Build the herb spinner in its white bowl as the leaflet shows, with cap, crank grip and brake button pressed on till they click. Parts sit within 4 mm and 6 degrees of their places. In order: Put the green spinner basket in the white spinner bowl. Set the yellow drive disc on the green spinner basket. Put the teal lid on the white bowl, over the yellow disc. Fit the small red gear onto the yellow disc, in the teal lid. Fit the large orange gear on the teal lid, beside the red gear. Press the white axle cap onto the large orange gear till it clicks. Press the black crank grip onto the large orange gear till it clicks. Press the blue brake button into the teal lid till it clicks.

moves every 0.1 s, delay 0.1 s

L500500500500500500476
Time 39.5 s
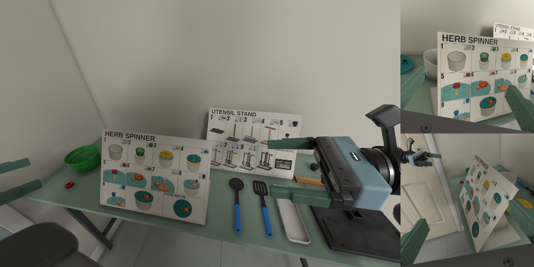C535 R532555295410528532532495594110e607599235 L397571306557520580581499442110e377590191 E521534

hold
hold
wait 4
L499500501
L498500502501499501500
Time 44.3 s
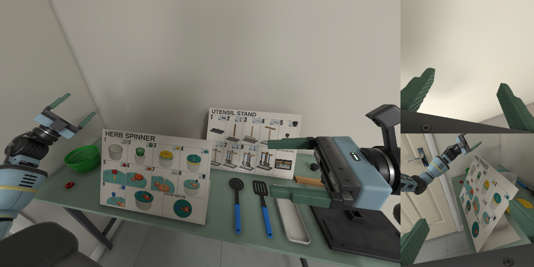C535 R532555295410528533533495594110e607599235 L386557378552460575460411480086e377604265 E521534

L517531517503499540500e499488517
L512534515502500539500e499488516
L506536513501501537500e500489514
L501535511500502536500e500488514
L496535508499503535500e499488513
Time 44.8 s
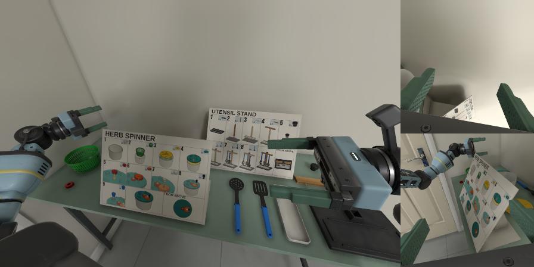C535 R532555295410528533533495594110e607599235 L392575386567502575530408475086e378599274 E521534

L491533506498504533500e499487512
L486532503497504531500e499488511
L482530501496504530500e499489510
L480528499494505528500e499488509
L477525496494505526500e498488509
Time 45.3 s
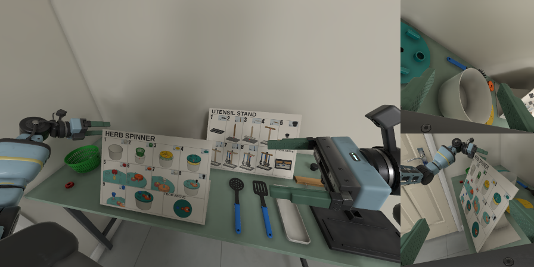C535 R532555295410528533533495594110e607599235 L386593388558544568576440474086e378593281 E521534

L476522494494505524500e499490507
L475519493493505522500e499490507
L475516492492504520500e499490506
L475514490492504518500e499491505
L476511489492504516500e499491504
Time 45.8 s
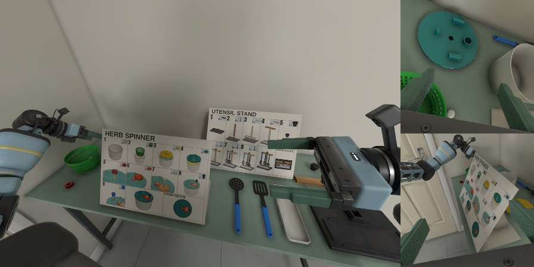C535 R532555295410528533533495594110e607599235 L372604385539573556592473472086e377587285 E521534

L477510489492504514500e499492504
L479507490493503513500e499493504
L481505490494503511500e500494503
L483503490494502510500e499494503
L485504491494502508500e500496501
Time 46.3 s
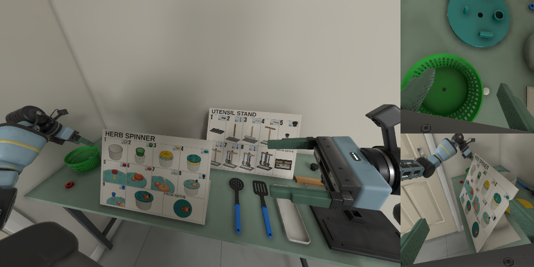C535 R532555295410528533532495594110e607599235 L360608379522587543594492468086e376583287 E521534

L488503492495502506500e500497502
L490501494496501505500e500497501
L493501495497501504500e499497501
L495501497498501503500e500498500
hold
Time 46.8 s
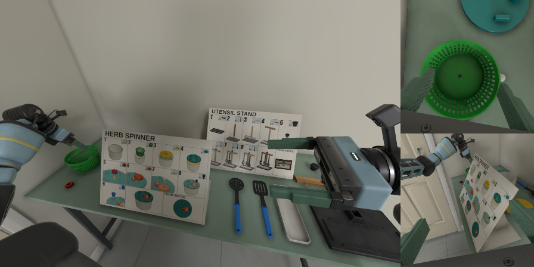C535 R532555295410528533533495594110e607599235 L355609375514592536594500466086e376581287 E521534

hold
L500511502
L499521505
L499525505
L499524503
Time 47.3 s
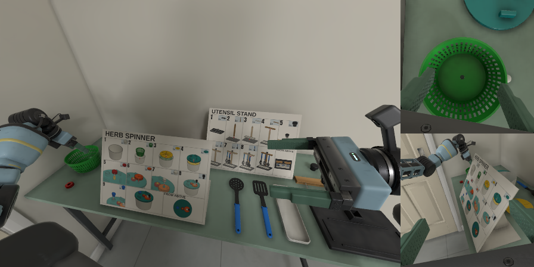C535 R532555295410528533533495594110e607599235 L354616377513593535594500465086e377581288 E521534

L500524501
L500523500
L500519500
L500514500500499500516
L500508499
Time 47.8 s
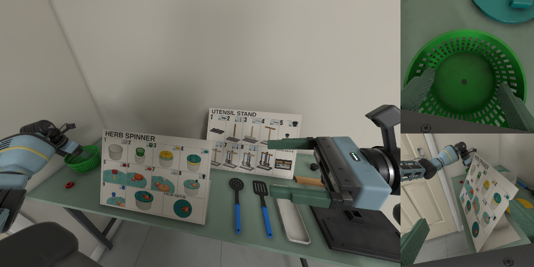C535 R532555295410528533533495594110e607599235 L354627377513593535594500466086e379585288 E521534

hold
hold
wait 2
L500491501500497500500e501500501
L499483500500494500500e499500499
L500483496500489500500e496504493
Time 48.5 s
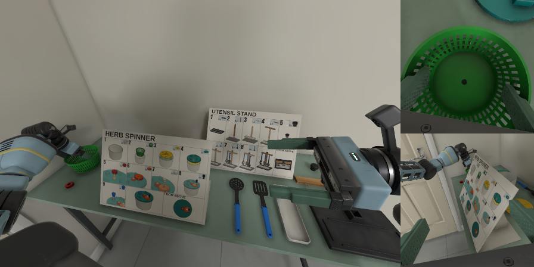C535 R532555295410528533533495594110e607599235 L354627377512593535595500468098e379586288 E521534

L501486492500486500500
L509480485500491500500
L517472477500499500500
L523471471500505500500e491511478
L526475467500509500500
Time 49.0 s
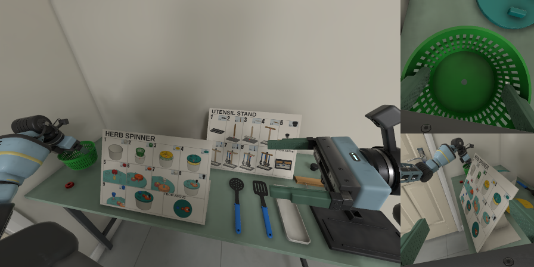C535 R532555295410528532532495594110e607599235 L358616370507593537598500483098e375589280 E521534

L525484463499508500500e489510471
L522491460e484504464
L517489464500497499500e483498466
L512486473500492499500e486494475
L506491485499493500500e492495488
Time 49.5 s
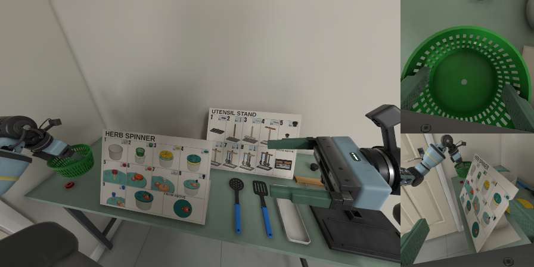C535 R532555295410528532532495594110e607599235 L370607351508593537597501476098e368593263 E521534

L502497495
L500500500
hold
hold
hold
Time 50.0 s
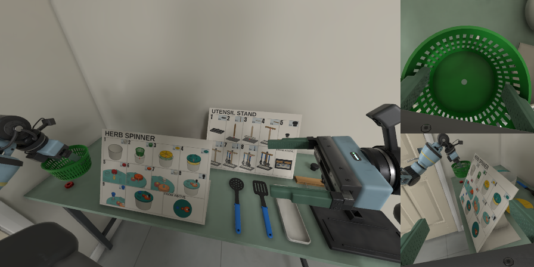C535 R532555295410528533533495594110e607599235 L371604347506593536598500482098e366592260 E521534

B500501499
B500503498
B500504497
B500505496
B500507494
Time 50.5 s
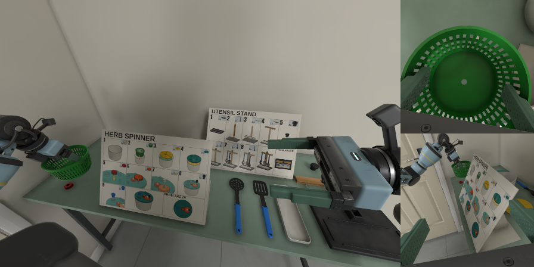C535 R532555295410528533533495594110e607599235 L371604347506593536598500482098e366592260 E521534

B500508493
B500509493
B500509493
B500510492
B500510491
